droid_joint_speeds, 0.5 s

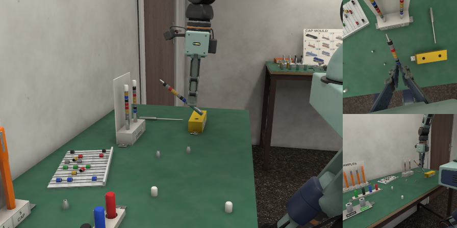R joints 21 20 1 127 3 29 -28, 398 -130 129, 6 1 -100, 7 -100 -1, 10. Torso joints 345. Base. Camera 298 717 340, 18 -94 -29, -98 -18 0

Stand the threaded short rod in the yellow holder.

[1.09, -0.07, 0.63, 0.27, 0.76, -0.54, -1.08, 1.00, 0.000, 0.000, 0.000, 0.000]
